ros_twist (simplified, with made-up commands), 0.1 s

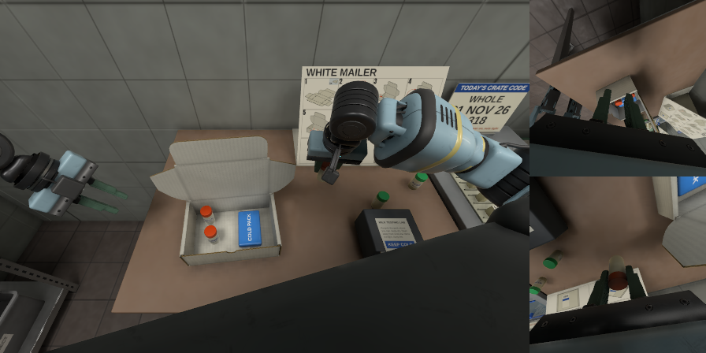R 458 -257 951, 24 -10 -97, 38 93 0, 28. L 486 229 952, -5 -52 -85, 68 -65 35, 24. Base. Head -15 52. Camera 156 -21 1368, 59 -16 -79, -26 -97 0

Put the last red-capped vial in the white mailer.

right_twist: {linear: {x: 0.000, y: 0.000, z: 0.000}, angular: {x: 0.00, y: 0.00, z: 0.00}}
right_gripper: {position: 0.020}
left_twist: {linear: {x: 0.000, y: 0.000, z: 0.000}, angular: {x: 0.00, y: 0.00, z: 0.00}}
left_gripper: {position: 0.024}
cmd_vel: {linear: {x: -0.171, y: 0.137}, angular: {z: -0.32}}
head: {pan: 0.00, tilt: 0.00}
